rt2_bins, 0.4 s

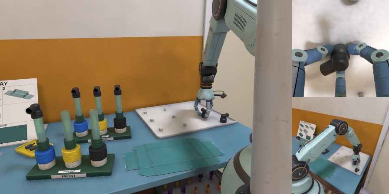R 463 -308 27, 0 0 -100, -1 100 0, 27, tips 0 -22 146, 19 11 146, -18 11 146. Base. Camera -154 449 406, 82 -50 -28, -53 -85 -3

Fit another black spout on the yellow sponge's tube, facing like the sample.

0 127 137 172 128 128 91 233 128 128 128 128 128 128 128 128 128 128 128 128
